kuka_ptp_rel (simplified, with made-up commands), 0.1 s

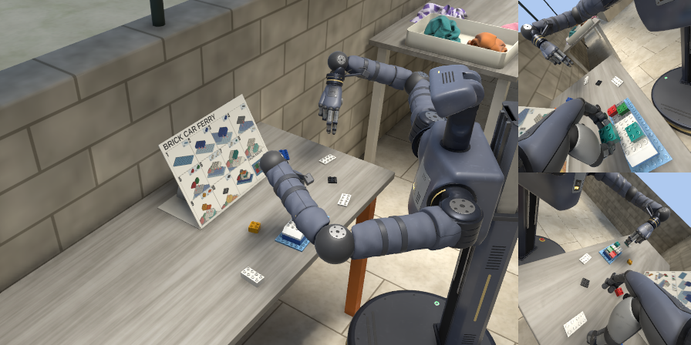R joints 100 95 -83 104 128 -92 -64, 359 -422 164, 0 0 -100, 18 98 0, 76, tips 15 1 124, 24 92 125, 7 92 125, -10 40 66, -22 39 59. L joints 91 24 -82 85 121 -77 -56, 485 -6 126, 0 0 -100, 44 90 0, 25, tips 15 -28 124, 23 -68 125, 7 -68 125, -10 -42 56, -22 -42 51. Torso joints 507. Base. Camera 472 1349 1177, 7 -82 -57, -100 -9 0

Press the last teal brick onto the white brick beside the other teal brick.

R: PTP_REL {A1 -0.03, A2 -0.09, A3 -0.03, A4 -0.09, A5 -0.02, A6 0.02, A7 -0.02}
R: GRIP(76.2)
L: PTP_REL {A1 -0.03, A2 -0.05, A3 -0.01, A4 -0.14, A5 0.01, A6 -0.04, A7 -0.08}
L: GRIP(10.1)
L: SET_middle({middle_x -0.6, middle_y 0.4, middle_z -1.0})
L: SET_ring({ring_x 0.4, ring_y -1.1, ring_z -1.2})
